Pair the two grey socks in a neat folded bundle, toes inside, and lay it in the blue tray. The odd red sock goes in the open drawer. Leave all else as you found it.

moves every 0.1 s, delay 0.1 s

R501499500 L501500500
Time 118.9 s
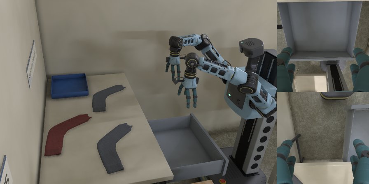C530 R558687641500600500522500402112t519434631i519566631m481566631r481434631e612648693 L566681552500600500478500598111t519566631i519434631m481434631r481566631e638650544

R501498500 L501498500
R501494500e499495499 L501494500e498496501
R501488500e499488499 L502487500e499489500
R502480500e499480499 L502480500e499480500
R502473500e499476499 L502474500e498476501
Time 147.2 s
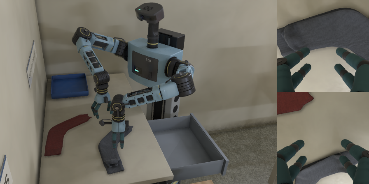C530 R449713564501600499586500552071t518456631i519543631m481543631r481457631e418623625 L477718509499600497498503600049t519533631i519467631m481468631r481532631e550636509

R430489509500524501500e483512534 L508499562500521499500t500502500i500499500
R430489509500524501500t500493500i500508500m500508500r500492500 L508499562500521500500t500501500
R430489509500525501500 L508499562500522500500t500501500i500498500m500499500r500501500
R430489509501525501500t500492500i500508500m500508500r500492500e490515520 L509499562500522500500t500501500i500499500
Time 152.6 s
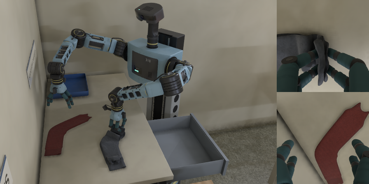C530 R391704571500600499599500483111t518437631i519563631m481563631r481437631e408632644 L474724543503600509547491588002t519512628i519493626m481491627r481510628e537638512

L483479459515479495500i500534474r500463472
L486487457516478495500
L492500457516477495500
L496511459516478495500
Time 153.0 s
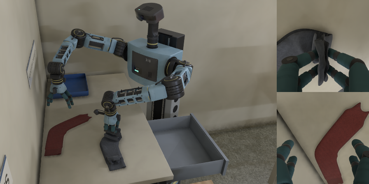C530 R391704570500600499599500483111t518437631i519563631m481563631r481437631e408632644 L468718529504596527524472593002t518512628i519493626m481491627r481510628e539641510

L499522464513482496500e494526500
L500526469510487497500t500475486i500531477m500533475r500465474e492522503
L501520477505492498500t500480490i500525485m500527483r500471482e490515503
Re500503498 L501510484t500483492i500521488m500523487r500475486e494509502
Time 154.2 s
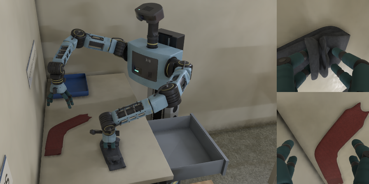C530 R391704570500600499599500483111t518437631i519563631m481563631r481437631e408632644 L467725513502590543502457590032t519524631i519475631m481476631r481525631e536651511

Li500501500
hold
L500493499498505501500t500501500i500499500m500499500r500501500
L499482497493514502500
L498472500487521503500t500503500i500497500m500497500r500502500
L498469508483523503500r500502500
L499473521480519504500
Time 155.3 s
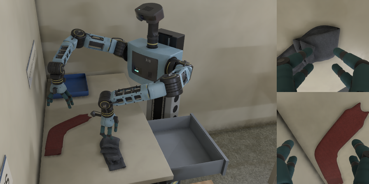C530 R391704570500600500599500483111t518437631i519563631m481563631r481437631e408632644 L466714523504599511531489594038t519527631i519473631m481473631r481527631e537635512

L503498528491500504500
hold
hold
hold
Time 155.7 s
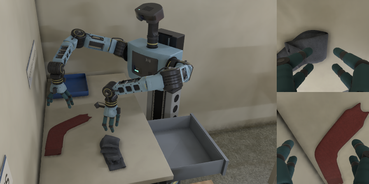C530 R391704571500600499599500483111t518437631i519563631m481563631r481437631e408632644 L467713532500600499531501595038t519527631i519473631m481473631r481527631e537632513

L501499501
L501502501
L501516500498502500500
L501532499496504501500
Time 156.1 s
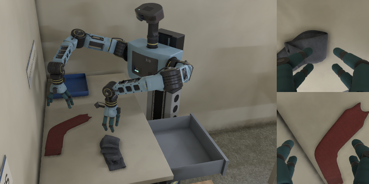C530 R391704570500600499599500483111t518437631i519563631m481563631r481437631e408632644 L467713532500600500531500595038t519527631i519473631m481473631r481527631e537632513

L501542498496505501500
L501543498497504501500t500499500i500501500m500501500r500499500e488518501
L501535498498503501500t500495499i500507499m500507499r500493499
L501526498t500495500i500505500m500505500r500495500
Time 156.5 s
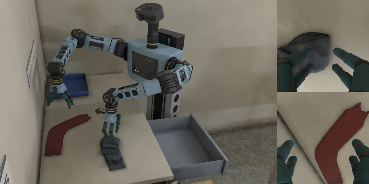C530 R391704570500600499599500483111t518437631i519563631m481563631r481437631e408632644 L467725531499600496536504593038t519527631i519473631m481473631r481527631e533637513

L501515498500501501500t500494498i500508498m500508498r500493498
L500507498501500500500t500485495i500521492m500521492r500479492
L500504497t500496501i500504501m500504501r500496501
L500503497502500499500t500499502i500500502m500500502r500500502
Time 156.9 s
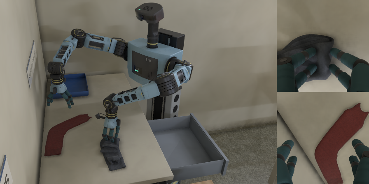C530 R391704571500600499599500483111t518437631i519563631m481563631r481437631e408632644 L466731530498600495537505593019t519518629i519483629m481483629r481517629e532640514

L500502497t500500503i500497504m500497504r500503504
L500503496502500500500t500493498i500506499m500506499r500491497
L499503495t500480490i500525487m500524487r500471484
L499503495502500499500t500470481i500538472m500537472r500458468
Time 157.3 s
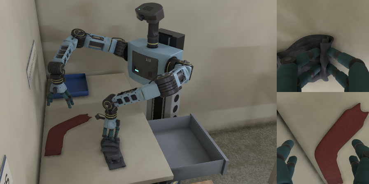C530 R391704571500600499599500483111t518437631i519563631m481563631r481437631e408632644 L466731530499600497537504593009t519514631i519489629m481489629r481514631e532640513

L500502497502500499500t500472482i500537471m500536471r500460468
L500502497i500536472m500535473
hold
L500500495501499500500
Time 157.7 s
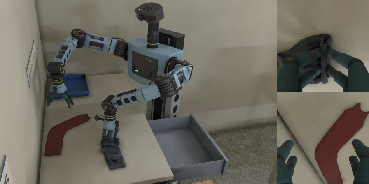C530 R391704571500600499599500483111t518437631i519563631m481563631r481437631e408632644 L465731528500600498537502593001t519511629i519493627m481493627r481510629e532641513

L502492488501494500500
L503484479501487500500
L505475471501480500500m500535472
L506470466500475500500
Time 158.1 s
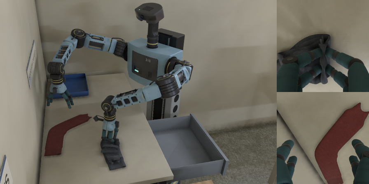C530 R391705570500600499599500483111t518437631i519563631m481563631r481437631e408632644 L465730525500600499531501595001t519511629i519493627m481493627r481510629e534641513

L507470464500472500500e514487497
L508473463500471500500e512488498
L508477464500470500500
L508481465500470500500
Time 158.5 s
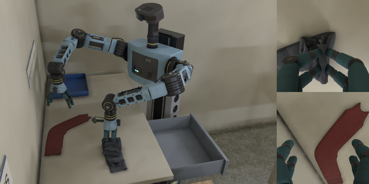C530 R391704571500600499599500483111t518437631i519563631m481563631r481437631e408632644 L467720513500600500502500600001t518511629i519493627m481493627r481509629e539637511

L509486467500469500500
L510491469500469500500
L512498472499469500500
L513504474499470500500e504502498
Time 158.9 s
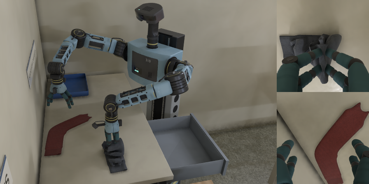C530 R391704570500600499599500483111t518437631i519563631m481563631r481437631e408632644 L470715502500600500467500595001t518511629i519493627m481493627r481509629e543636510

L514512474499471500500e503504498
L514519473500472500500e501511497
L513524474500476500500e502519496
L513527476500482500500t501473483i500535473m500535473r500462469e502522496
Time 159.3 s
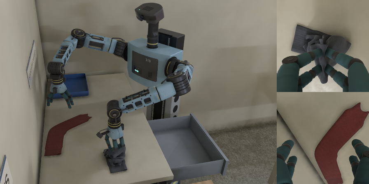C530 R391704570500600499599500483111t518437631i519563631m481563631r481437631e408632644 L474718493500600500438500578001t517511629i519493627m481493627r481509629e545637510

L511519482499489500500t501479489i500527483m500527483r500470480e502516497
L508509487t501496498i500505498m500505498r500492496e503511498
L506500491t501511502i500485504m500486504r500513502e501504499
L505497493t501514502i500482504m500482504r500516502
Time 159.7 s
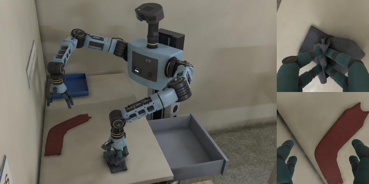C530 R391704570500600499599500483111t518437631i519563631m481563631r481437631e408632644 L478725486500600500426500567002t517511629i519493627m481492627r481509629e546642508

L504498495t501514502i500480503m500481503r500517502
Lt500506500i500491501m500491501r500509501
Lt500501500i500498500m500498500r500502500
hold
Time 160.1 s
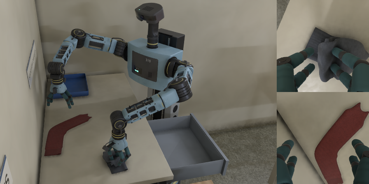C530 R391704570500600499599500483111t518437631i519563631m481563631r481437631e408632644 L479725484500600500425500567034t519525631i519475631m481475631r481525631e547642508

Lt500497499i500505499m500506499r500495499
Lt500492498i500512497m500512497r500488497
Lt500490497i500516495m500516495r500485495
Lt500493499i500509498m500509498r500491498
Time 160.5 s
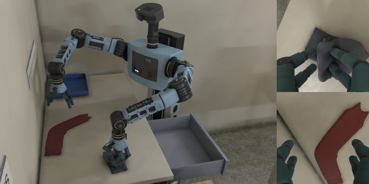C530 R391704570500600499599500483111t518437631i519563631m481563631r481437631e408632644 L479725484500600500426500567022t518520630i519482630m481482630r481518629e547642508

L501490501t500498500i500503500m500502500r500497500
L501475501t500506501i500493502m500493502r500507502
L506461501t500514502i500483503m500483503r500517503
L514454503t500517502i500479503m500480503r500521503
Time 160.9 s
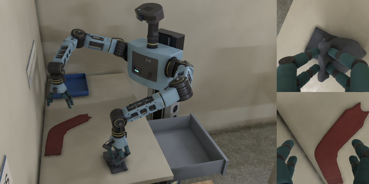C530 R391704570500600500599500483111t518437631i519563631m481563631r481437631e408632644 L479720484500600499426500567018t518519630i519485629m481485629r481515629e547641508

L528456506t500511501i500486501m500486501r500514501
L544464508t500510500i500488500m500488500r500512500e546482500
L556471509t500508500i500491500m500490500r500509500e556487502
L562477510t500507500i500492500m500492500r500508500e561493505
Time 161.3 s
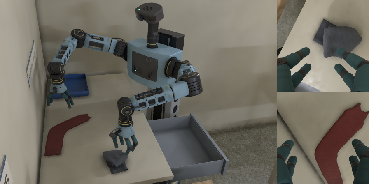C530 R391704570500600499599500483111t518437631i519563631m481563631r481437631e408632644 L488707485500600499426500567052t518535631i519466631m481467631r481534631e558635508

L564479511t500507500i500492500m500492500r500508500e564504508
L565480512e565513512
L554484510e552516512
L534490507t500501500
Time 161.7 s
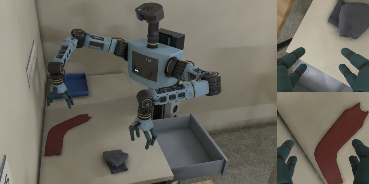C530 R391704570500600500599500483111t518437631i519563631m481563631r481437631e408632644 L509700489499600499426500567068t518543631i519458631m481458631r481542631e580635511

hold
L504499501
hold
hold
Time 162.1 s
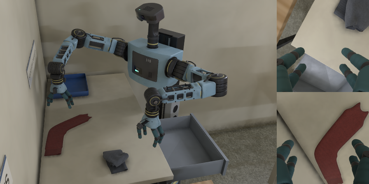C530 R391704570500600500599500483111t518437631i519563631m481563631r481437631e408632644 L515698490500600499426500567069t518543631i519457631m481457631r481543631e588638513

hold
hold
L501499502
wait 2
L501499501
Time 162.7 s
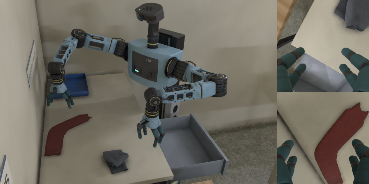C530 R391704570500600500599500483111t518437631i519563631m481563631r481437631e408632644 L515698490500600500426500567069t518543631i519457631m481457631r481543631e588638513

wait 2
L501499501 B499501503
B498505513
B495511528
B492517542
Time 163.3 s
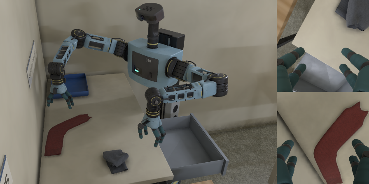C530 R392705569500600499599500485111t518437631i519563631m481563631r481437631e409632642 L517698490500600499425501566069t518543631i519457631m481457631r481543631e590638514

B489522555
B488526565
B486528572
B485529575
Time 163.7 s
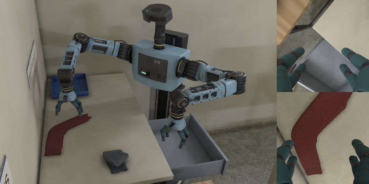C530 R412704546500600499600500500111t518437631i519563631m481563631r481437631e417632621 L547698487500600500416500554069t518543631i519457631m481457631r481543631e616638522

B485529576
B486529574
B486527568
B488523560
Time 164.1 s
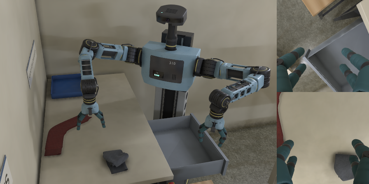C530 R446704520500600500598500521111t518437631i519563631m481563631r481437631e434632594 L591698491500600500406500534069t518543631i519457631m481457631r481543631e650638540

R499500502500500500500 B491519549
B494514536
B496508521
hold
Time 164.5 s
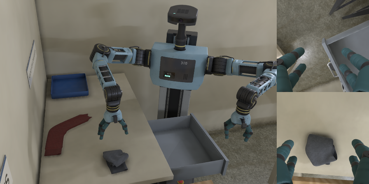C530 R472704506500600500593500536111t518437631i519563631m481563631r481437631e449632578 L620698500500600500402500520069t518543631i519457631m481457631r481543631e671638556

hold
R498500501
hold
hold
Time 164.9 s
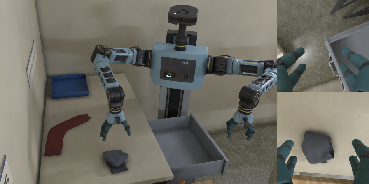C530 R474705505500600500593500537111t518437631i519563631m481563631r481437631e451632577 L621698500500600500402500519069t518543631i519457631m481457631r481543631e672638558

hold
hold
hold
R500512486t500499500i500502500m500502500r500498500
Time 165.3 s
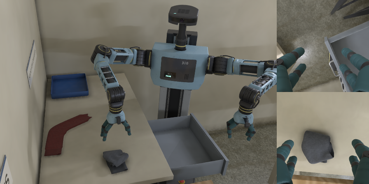C530 R474704505500600500593500537111t518437631i519563631m481563631r481437631e451632577 L622698501500600500402500519069t518543631i519457631m481457631r481543631e672638558

R501524472t500497500i500503500m500503500r500497500
R502536464t500498500
R502540465
R501541476
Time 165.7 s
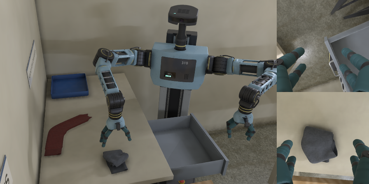C530 R474710498500600501593499537112t518434631i519566631m481566631r481434631e456636570 L622698501500600500402500519069t518543631i519457631m481457631r481543631e672638558

R500541487
R500538496
R500534500
R500529501
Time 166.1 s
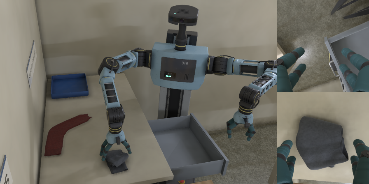C530 R475724492500600501593500537112t518434631i519566631m481566631r481434631e462645564 L622698500500600500402500519069t518543631i519457631m481457631r481543631e672638558

R500524501
R499516501
hold
hold
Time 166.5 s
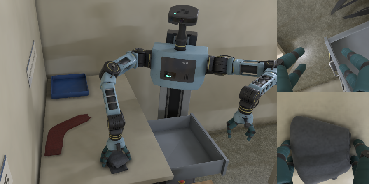C530 R475733492500600500593500537112t518434631i519566631m481566631r481434631e463649562 L622698500500600500402500519069t518543631i519457631m481457631r481543631e672638558

Ri500499500
hold
Rm500499500
Rt500512500i500487500m500487500r500512500
hold
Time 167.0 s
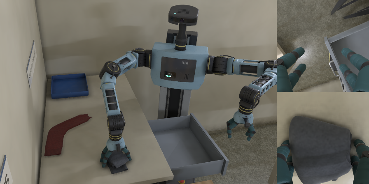C530 R475733492500600500593500537112t518434631i519567631m481567631r481434631e463650562 L622698501500600500402500519069t518543631i519457631m481457631r481543631e672638558

Rt500512500i500487500m500487500r500512500
Rt500513500i500487500m500487500r500512500
Rt500513501i500486501m500486501r500513501
Rt500514501i500485501m500486501r500513501
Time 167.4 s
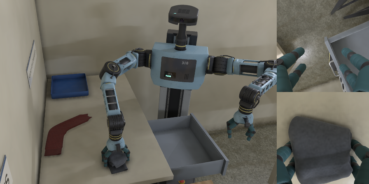C530 R475733492500600500593500537093t518446631i519555630m481555630r481445631e463649562 L622698501500600500402500519069t518543631i519457631m481457631r481543631e672638558

Rt500513501i500486501m500486501r500513501
Rt500512500i500487500m500487500r500511500
Rt500505500i500494500m500495500r500510500
Rt500505500i500495500m500495500r500504500
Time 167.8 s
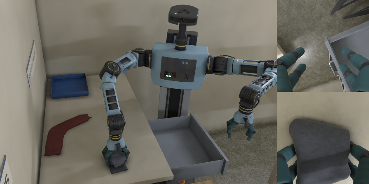C530 R475732492500600500593500537068t518459631i519543631m481542631r481457632e463649562 L622698501500600500402500519069t518543631i519457631m481457631r481543631e672638558

Ri500494500m500495500r500504500
Rr500505500
hold
Rt500507499i500490499m500490499r500510499
Rt500521496i500469493m500469493r500530493
Rt500533490i500453482m500453482r500547482
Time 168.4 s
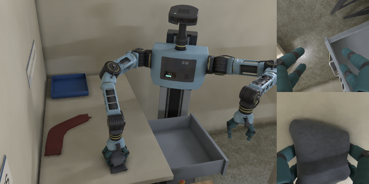C530 R475732491500600500593500537059t518462631i519537631m481538631r481462631e463649562 L622698501500600500402500519069t518543631i519457631m481457631r481543631e672638558

Rt500528491i500461484m500461484r500539484
Rt500516496i500482493m500482493r500519493
Rt500506501i500496501m500493500r500507499
Rt500502502i500501503m500498502r500502501
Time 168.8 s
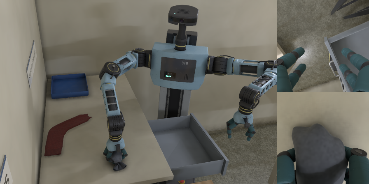C530 R475733491500600500593500537006t518486626i519508624m481510625r481489625e463650562 L622698500500600500402500519069t518543631i519457631m481457631r481543631e672638558

R500497502t500501502i500501503m500500502r500500502
R500492501t500500502i500502503m500501502r500499502
R500483501i500502502m500502502r500499502
R500473501t500500501r500499501
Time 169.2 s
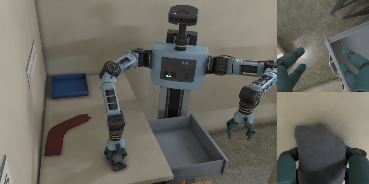C530 R475732492500600500593500537012t518485629i519513629m481512628r481486629e463649562 L622698500500600500402500519069t518543631i519457631m481457631r481543631e672638558

R500465502m500501501
R500460502i500500501r500499500
R500457502i500501500
R500455501m500501500
